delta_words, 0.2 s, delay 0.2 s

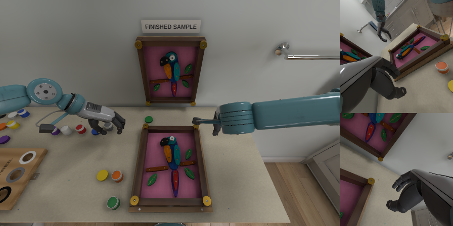R 176 436 310, 1 100 4, 36 -4 93, 38, tips 15 21 124, 24 73 125, 7 74 125. L -214 427 288, 2 100 1, -98 2 -20, 38, tips 15 -21 124, 24 -73 125, 7 -73 125. Base. Head 0 49. Camera 553, 0 75 66, 100 0 0

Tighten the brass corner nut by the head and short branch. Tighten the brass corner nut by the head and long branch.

R right 47 up 12 near 34 tipnear 2 ccw 30 close 1t500501500i500500500m500500500 L left 70 up 17 near 52 tipnear 1 ccw 26 tipleft 1 open 1t499500500i500500500m500500500 B500500500 E500500
